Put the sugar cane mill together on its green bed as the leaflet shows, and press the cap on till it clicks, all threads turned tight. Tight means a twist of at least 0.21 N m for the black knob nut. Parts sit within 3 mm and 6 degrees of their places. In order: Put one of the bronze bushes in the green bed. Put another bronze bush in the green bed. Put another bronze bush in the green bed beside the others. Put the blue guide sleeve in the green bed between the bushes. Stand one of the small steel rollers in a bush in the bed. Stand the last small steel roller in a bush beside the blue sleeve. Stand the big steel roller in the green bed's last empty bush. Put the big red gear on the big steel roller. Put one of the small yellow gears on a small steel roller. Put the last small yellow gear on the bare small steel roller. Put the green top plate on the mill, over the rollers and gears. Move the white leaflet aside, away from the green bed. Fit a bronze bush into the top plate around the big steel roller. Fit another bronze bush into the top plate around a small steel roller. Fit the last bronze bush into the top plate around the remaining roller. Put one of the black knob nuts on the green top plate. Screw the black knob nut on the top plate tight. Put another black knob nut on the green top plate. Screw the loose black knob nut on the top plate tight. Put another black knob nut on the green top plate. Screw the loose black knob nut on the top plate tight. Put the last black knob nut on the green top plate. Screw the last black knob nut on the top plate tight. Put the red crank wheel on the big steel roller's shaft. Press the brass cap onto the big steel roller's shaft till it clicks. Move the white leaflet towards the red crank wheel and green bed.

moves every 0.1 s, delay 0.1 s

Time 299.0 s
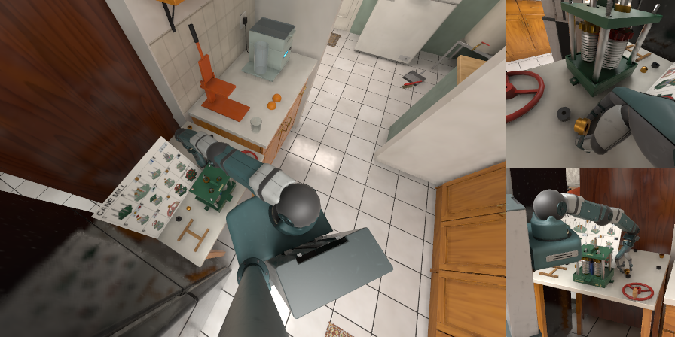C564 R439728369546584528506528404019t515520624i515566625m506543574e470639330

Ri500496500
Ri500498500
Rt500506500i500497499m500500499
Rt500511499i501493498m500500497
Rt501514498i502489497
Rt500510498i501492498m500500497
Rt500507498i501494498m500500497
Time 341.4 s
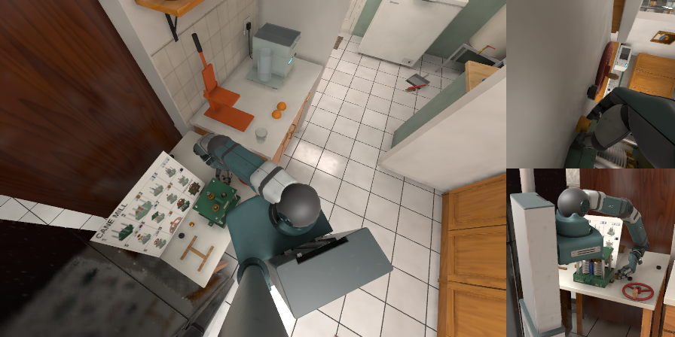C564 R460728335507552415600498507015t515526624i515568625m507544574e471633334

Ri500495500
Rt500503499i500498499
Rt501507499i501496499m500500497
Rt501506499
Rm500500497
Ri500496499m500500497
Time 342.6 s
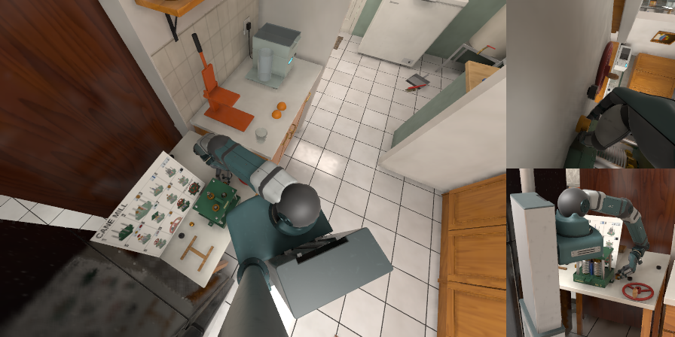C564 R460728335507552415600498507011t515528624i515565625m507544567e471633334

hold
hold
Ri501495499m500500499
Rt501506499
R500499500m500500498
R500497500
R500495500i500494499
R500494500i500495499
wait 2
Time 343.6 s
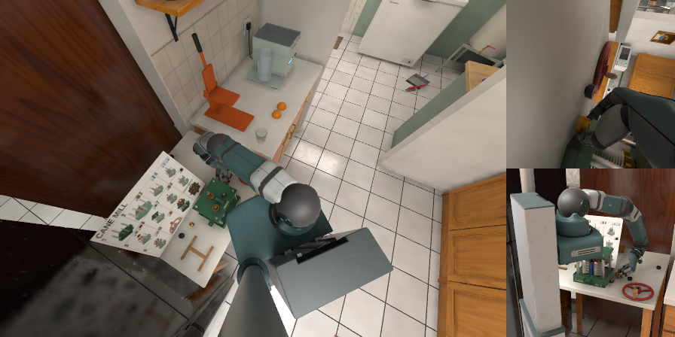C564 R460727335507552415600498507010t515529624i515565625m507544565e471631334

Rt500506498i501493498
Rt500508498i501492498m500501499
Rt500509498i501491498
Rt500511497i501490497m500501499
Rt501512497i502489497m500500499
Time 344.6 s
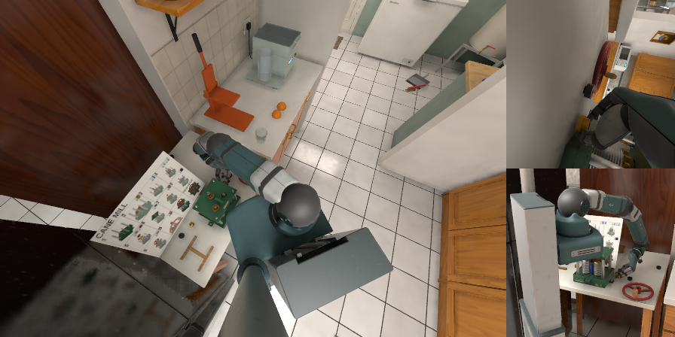C564 R460726335507552415600498507010t515529624i516564625m507545563e471630334

R497485502504499506500
R493488505507498510500
R490491507509498514500
R489494507510497515500
R489495507510497516500
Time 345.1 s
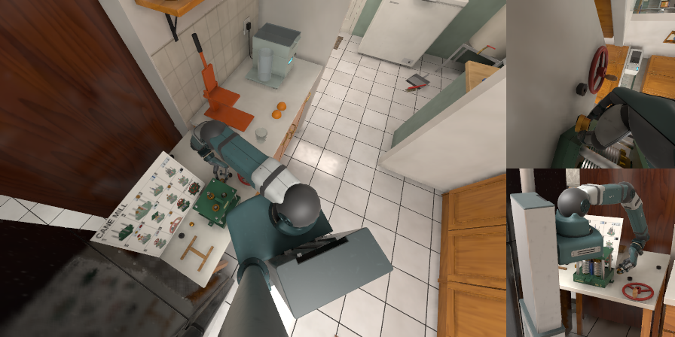C564 R457721338500561421599513510010t515529624i516564625m507545563e469615335

R489496507510497516500
R489497508511497515500
R489498508511497515500
R490498509511497515500
R490498510511496516500
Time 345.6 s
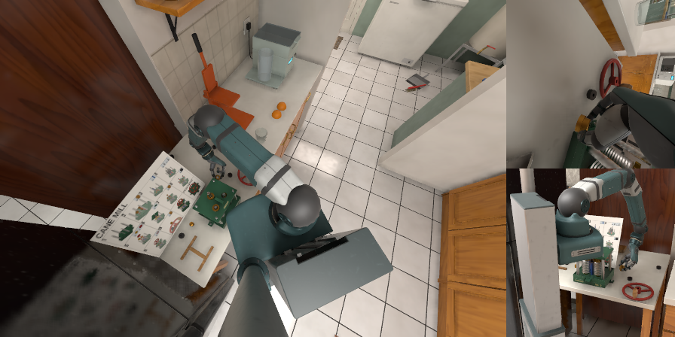C564 R451720342486573433591536520010t515529624i516564625m507545563e470598334

R490498511511496516500
R490499511512496515500
R490499512512496515500
R490499513512496514500
R490498514512496514500
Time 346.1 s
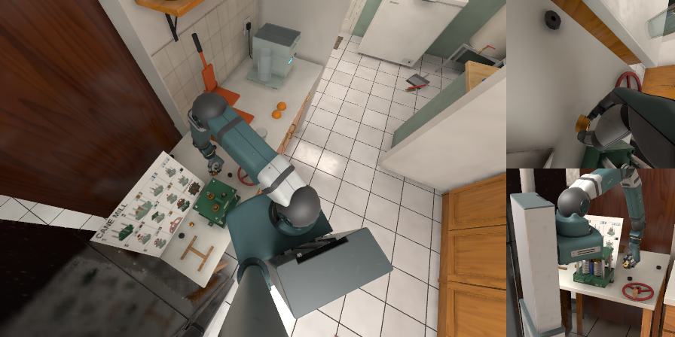C564 R445720349469579447576554536010t515529624i516564625m507545563e473586333

R490499514512496514500
R491499515513496514500
R491500515513496514500
R491500515513496513500
R490500515514496513500
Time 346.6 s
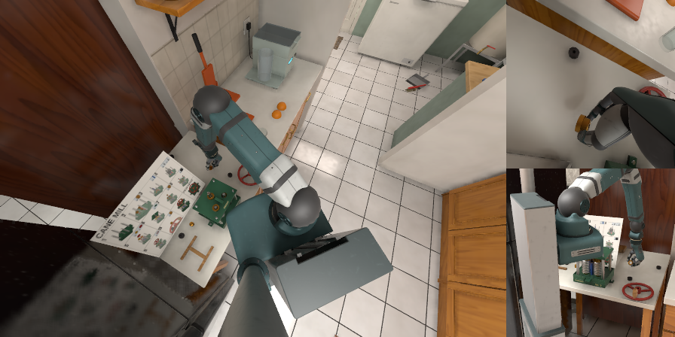C564 R439720358452580463557560556010t515529624i516564625m507545563e475581332

R490500516514496513500
R491501515514495512500
R491501515514495512500
R491501514515496512500
R491501512515496512500
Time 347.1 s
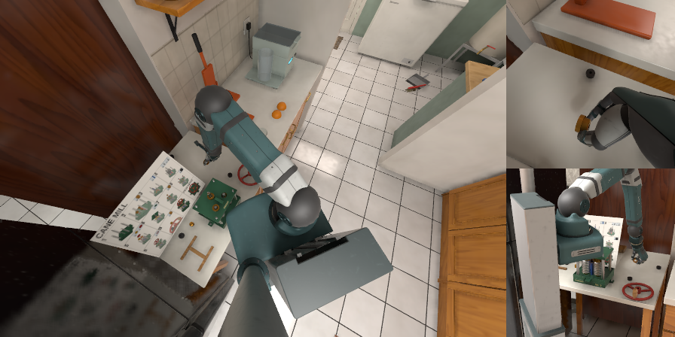C564 R433720366439576477541555573010t515529624i516564625m507545563e476582333

R491501511515496511500
R491502510515496511500
R491502510516496511500
R491501509516496511500
R491501509516497511500
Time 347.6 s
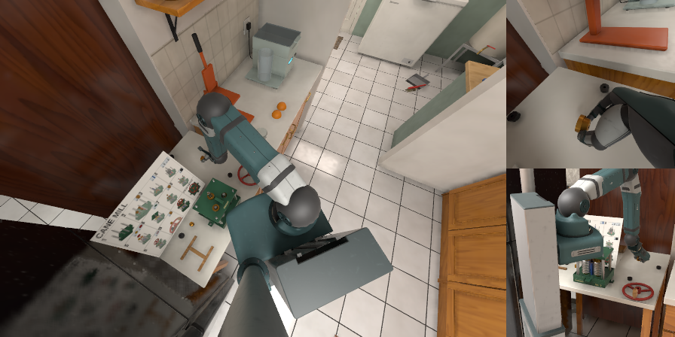C564 R428720372426567491525539589010t515529624i516564625m507545563e475589335

R491501508516497511500
R491502508516497510500
R491502508516497510500
R491502508516498510500
R492503507515498510500
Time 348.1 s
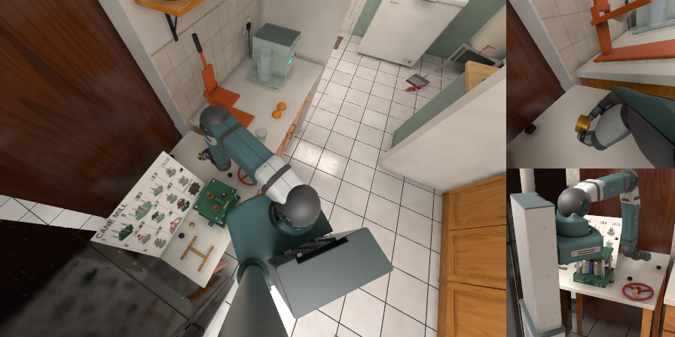C564 R423720377416554504514516598010t515529624i516564625m507545563e473601337

R492505506514498509500
R494509505511499507500
R496511504508499505500
R499510502
R500507500
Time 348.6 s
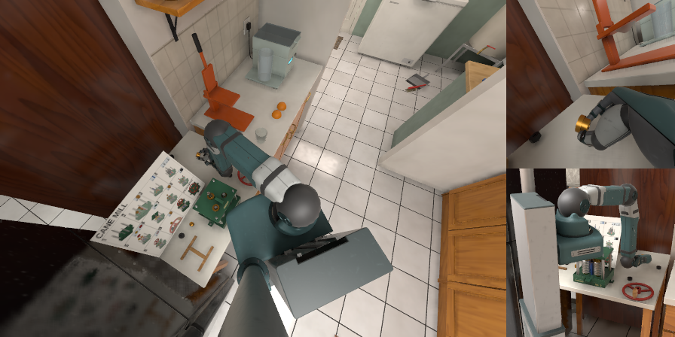C564 R419724380410541511511497599010t515529624i516564625m507545563e472617337

R501504500
hold
hold
hold
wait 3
R500503500502500502500t500511497i501492498
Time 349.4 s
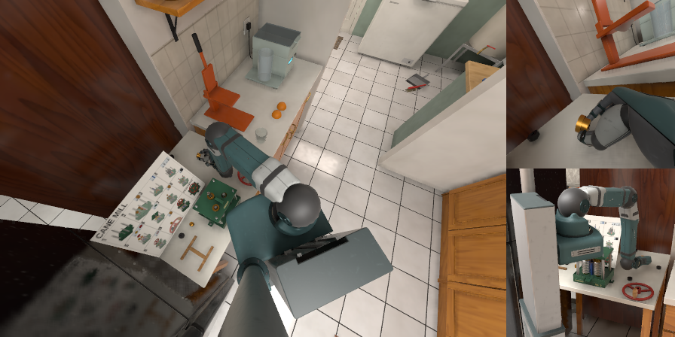C564 R419725380410541511511497599010t515529624i516564625m507545563e472620337

R500506500503500503500t500510497i501493498
R500508499502500503500t501509498i501494499
R500507500501500502500t501507498
R500507500501500502500i500494499
R500505500t501506499
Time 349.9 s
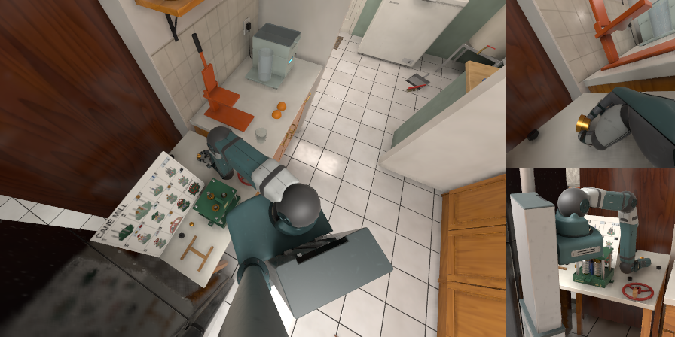C564 R419728380408537512511495599010t514530624i516565625m507545563e472625337

R501504500500500501500t501505499i501494498
R501502500i501493498
R502502500
R502502500i501494499m500500501
R503502500
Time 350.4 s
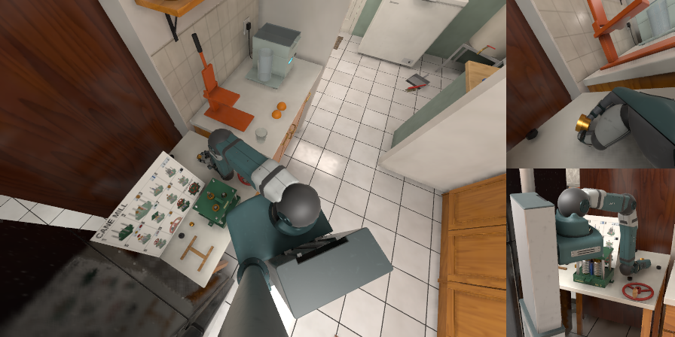C564 R419730380408536513512494599010t515530624i515565625m507545563e473628337

R503501500500500499500
R503501500
R503500500499500498500
R504501500
R503500500500500499500
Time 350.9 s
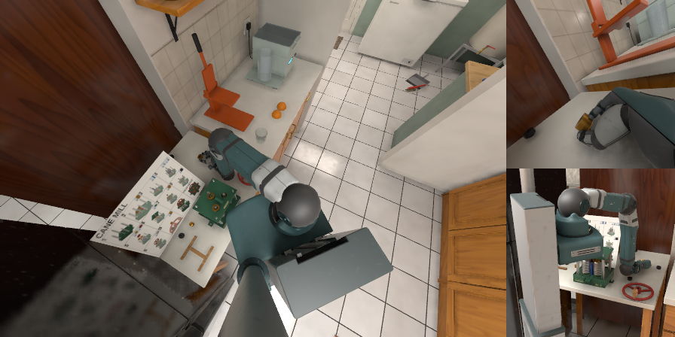C564 R421730380409538513512495599010t516530624i516564625m507545564e473627337

R503500499500500499500
R503500500500500498500
hold
Rt497505499
hold
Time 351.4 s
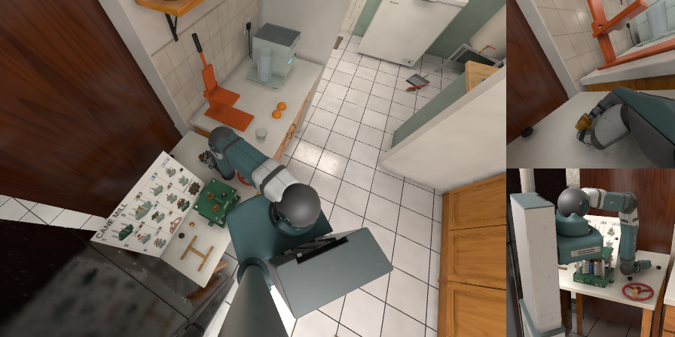C564 R422730379409540513512495599010t517530624i516564625m507545564e473626338

hold
hold
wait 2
Rt498503499i500497499
Rt501500500i500499500
Rt500498500i500502500
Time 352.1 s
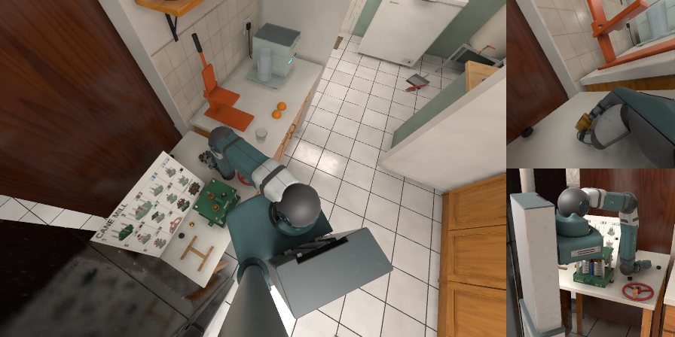C564 R422730379409540513512495599010t517530624i515565625m507545564e473626338

Rt500495500i500504500
Rt498488500i500511500m500500502
Rt498485500i500513500m500499506
Rt497486500i500509500m500500506
Rt497489500i500503500m499500506
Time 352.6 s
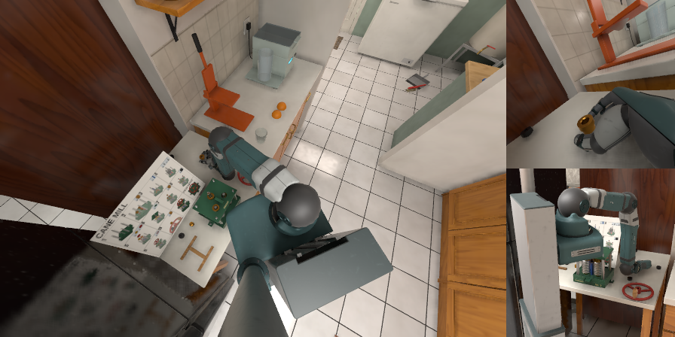C564 R422730379409540513512495599026t517519624i515577626m507544568e473626338

Rt496493500i500499500m499500505
hold
R500501499t496497500
Rt495498500m500500501
hold
Rt494499500
Rt494500500
hold
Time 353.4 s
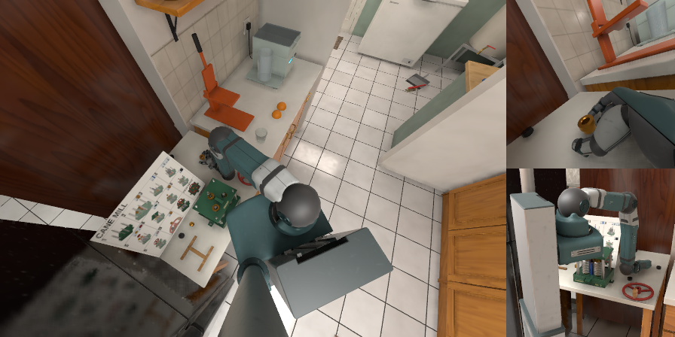C564 R422730379409540513512495599032t517514624i515577626m506544574e473626338

R500499500t494501499
R500494501t493501499
R501489501500500497500t494501499
R501484501499499493500t497501500
R501484501498497487500t503502501
R501486501497496482500t505501501
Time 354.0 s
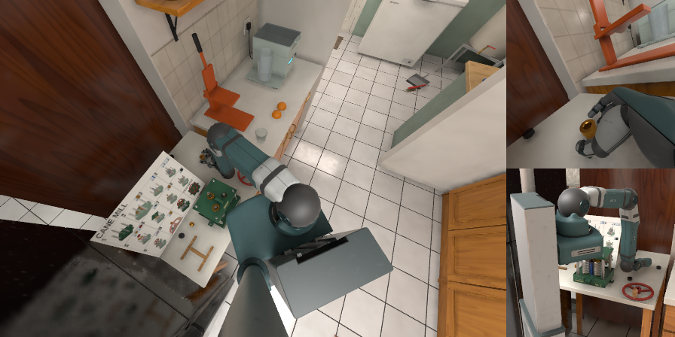C564 R422726379411544512511495599030t510515624i515577626m506544574e473620338

R501489501497494480500
R501491501497493480500
R500492501498492480500
R499494501501490481500
R498496500504488482500
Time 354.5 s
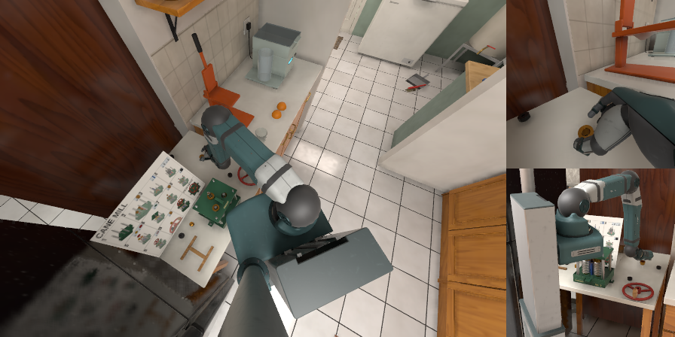C564 R423722380430571502500498600029t515516625i515577626m506544574e474601338

R497498500506487483500
R497498501506487484500
R497499500506486485500
R497498500506486485500
R497498500506485485500
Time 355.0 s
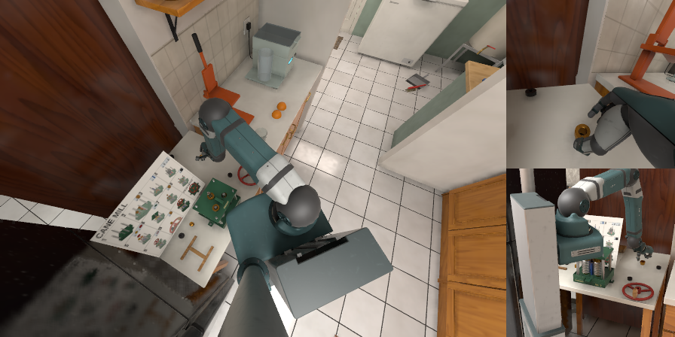C564 R423722380454589496476492597029t515516625i515577626m506544574e474594337

R497498500506485485500
R497499500506485486500
R497500499505485486500
R497499499505484486500
R498499499505485488500
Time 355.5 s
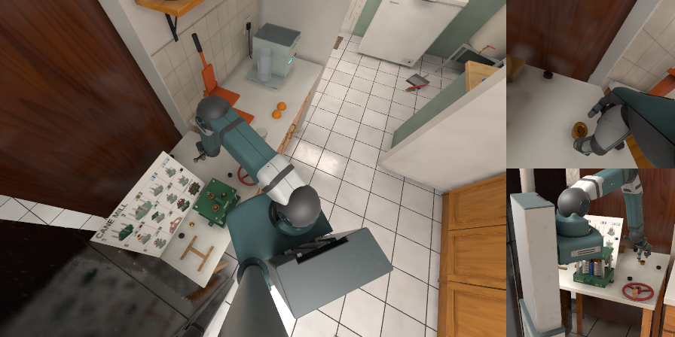C564 R423722380480598497449492585029t515516625i515577626m506544574e474591335

R498499500504487490500
R498500500503490492500
R499500500502493494500
R499500500501496497500
hold
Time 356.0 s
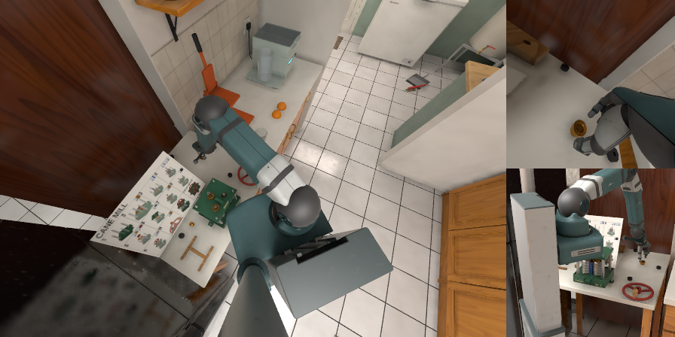C564 R422722380497600501431497572029t515516625i515577626m506544574e473590334

hold
R501500500500500500500
hold
R500499500
hold
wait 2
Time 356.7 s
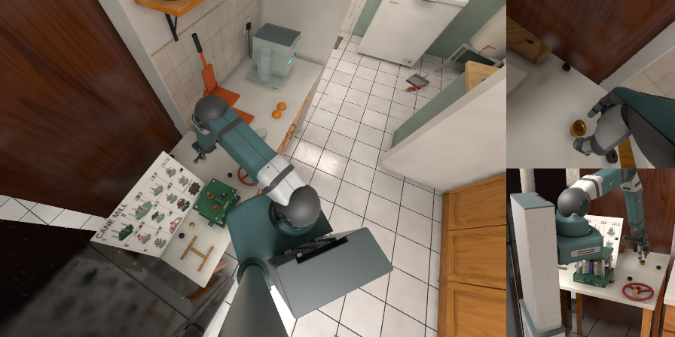C564 R422721380498600502430498571029t515516625i515577626m506544574e473590334

R498506501t500501500i500499500
R497512501500499499500
R497514501
R499512501
R500508500
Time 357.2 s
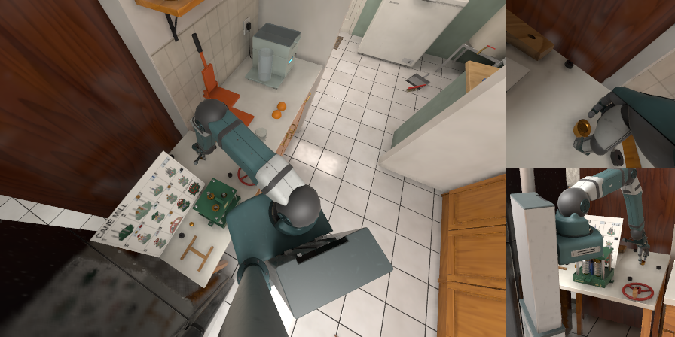C564 R421726380499600501429498570028t515517625i515577626m506544574e472593335

R500505500
R500502500
hold
hold
hold
hold
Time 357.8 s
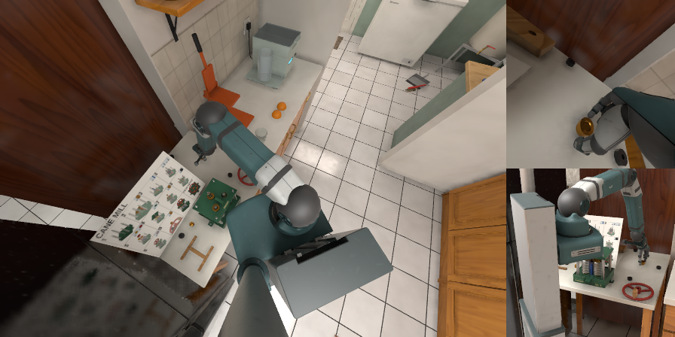C564 R421728380499600501429498570028t515517625i515577626m506544574e472596335

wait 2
Rt500505500i500495500
hold
Rt500505500i500495500
Rt500505500i500495500
Rt500505500i500495500
Rt500505500i500495500
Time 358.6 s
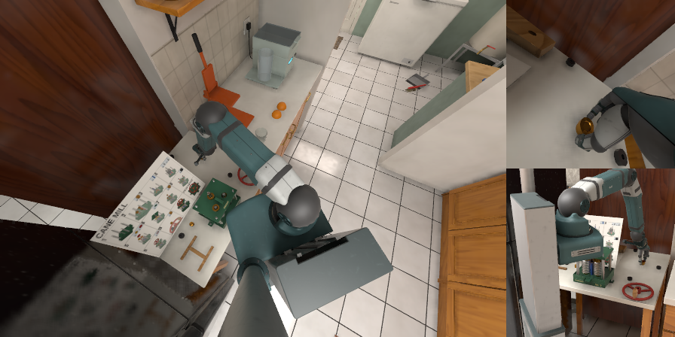C564 R421728380499600501429498570019t515523625i516570626m506544574e472596335

Rt500505500i500494500
Rt500503499i500497499
Rt500509498i500491498m500500498
Rt501515496i502486496m500500497
Rt501516495i502484495
Rt501517495i502483495m500500497
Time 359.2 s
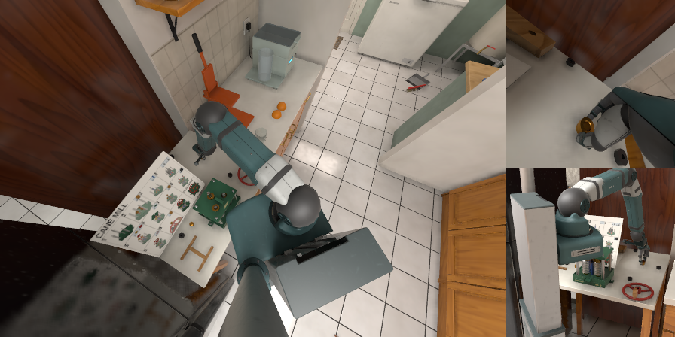C564 R421728380499600501429498570015t515526625i515567626m506544572e472596335

Rm500500497
Rm500500497
Rm500500497
hold
Rm500500497
hold
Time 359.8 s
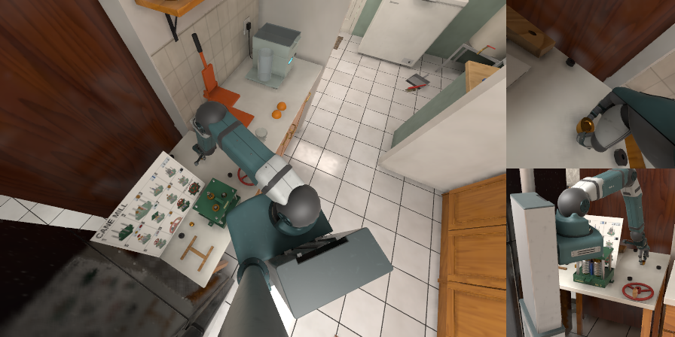C564 R421728380499600501429498570014t515526624i515566625m506544567e472596335

Rm500500497
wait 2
R500493500m500501499
R501484498
R506475493
R512469485
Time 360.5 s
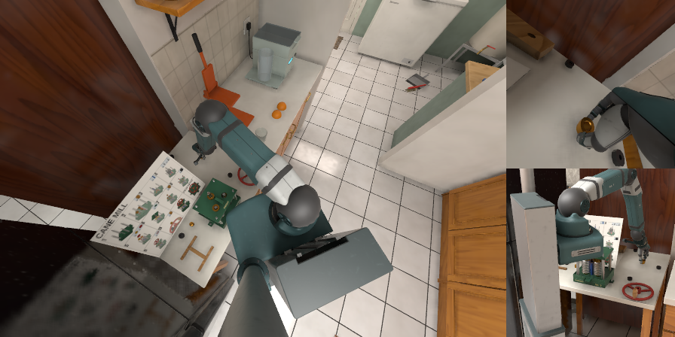C564 R422725380499600501429498570014t515526624i515566625m506545563e472593334

R519466478499500499500
R523465473
R526466470499499498500
R526467469499499498500
R526467469
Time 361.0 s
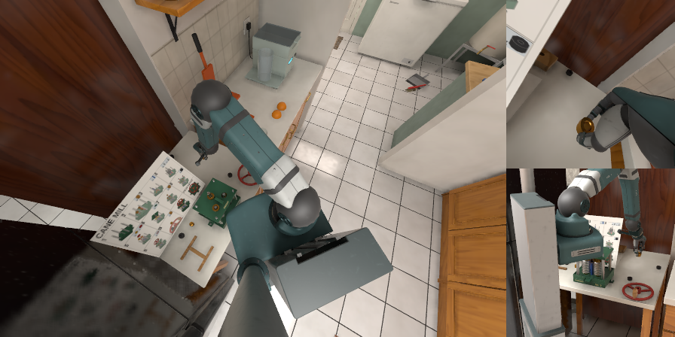C564 R431708369499600501429499570014t515526624i515566625m506545563e477573329

R526466469499500499500
R527466470499499499500
R526466470
R525467471
R523469473499500499500
